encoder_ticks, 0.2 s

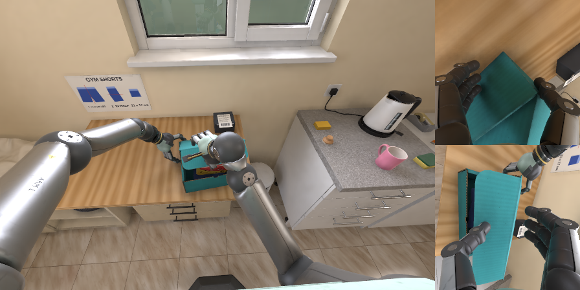R joints 12 -2 -32 121 4 -91 3, 548 21 272, 60 30 -74, 67 32 67, 56, tips 0 -38 145, 23 36 146, 0 36 147, -23 36 146. L joints 77 17 -126 38 -19 36 -77, 735 149 62, 21 -51 -83, 75 -46 47, 88, tips 0 54 145, 23 -52 147, 0 -52 147, -23 -52 147. Torso joints 885. Base. Camera 133 -4 769, 66 -4 -75, -6 -100 0
2185,2027,1687,3430,2099,1015,2082,56,0,-38,145,23,36,146,0,36,147,-23,36,146,2921,2247,614,2485,1836,2463,1171,88,0,54,145,23,-52,147,0,-52,147,-23,-52,147,885,0,0,2048

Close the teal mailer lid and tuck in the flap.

2228,2006,1690,3378,2103,978,2088,57,0,-38,145,23,36,146,0,36,147,-23,36,146,2921,2247,614,2487,1836,2462,1171,88,0,53,145,23,-52,147,0,-52,147,-23,-53,147,885,0,0,2048
